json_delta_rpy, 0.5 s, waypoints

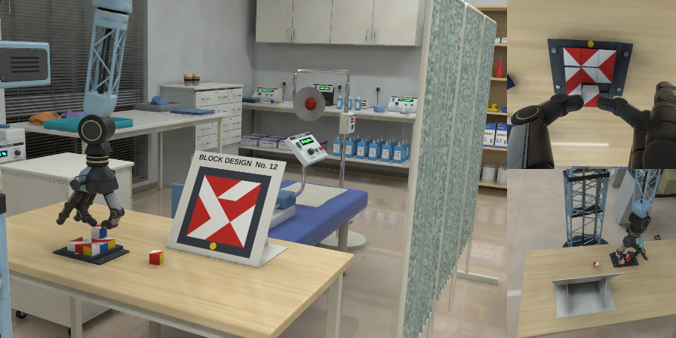R 576 11 67, 1 1 -100, 24 97 1, 20, tips 0 -25 158, 30 114 166, 0 19 160, -30 108 170. Camera -815 -766 559, 95 23 -20, 24 -97 3

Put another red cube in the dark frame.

{"arm": {"position": {"x": -2.8, "y": -0.5, "z": -11.3}, "rotation": {"roll": -0.5, "pitch": -0.1, "yaw": 0.2}, "grip": 0.04, "thumb": {"thumb_x": 0.0, "thumb_y": 3.3, "thumb_z": -1.8}, "index": {"index_x": 0.0, "index_y": 0.3, "index_z": -0.2}, "middle": {"middle_x": 0.0, "middle_y": -3.3, "middle_z": -1.9}, "ring": {"ring_x": 0.0, "ring_y": 5.8, "ring_z": -4.6}}}
